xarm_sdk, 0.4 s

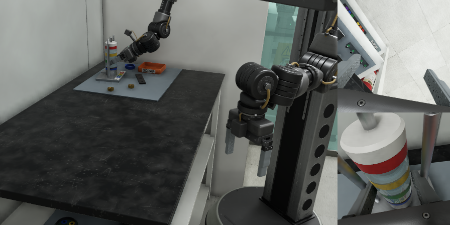R 483 -659 866, 68 -53 -50, -61 -79 0, 58. L 549 348 880, 0 0 -100, 0 100 0, 110. Base. Camera 1145 935 1348, -49 -78 -39, -86 51 4
right.set_servo_cartesian([482.8, -659.2, 865.9, -179.8, -60.1, -38.1])
right.set_gripper_position(451)
left.set_servo_cartesian([549.2, 347.7, 880.0, 180.0, 0.0, -180.0])
left.set_gripper_position(850)
base.move(0.0, 0.0, 0.0)

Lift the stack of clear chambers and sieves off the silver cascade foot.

right.set_servo_cartesian([482.7, -659.1, 866.4, -179.8, -60.1, -38.1])
right.set_gripper_position(346)
left.set_servo_cartesian([549.2, 347.8, 880.0, 180.0, 0.0, -180.0])
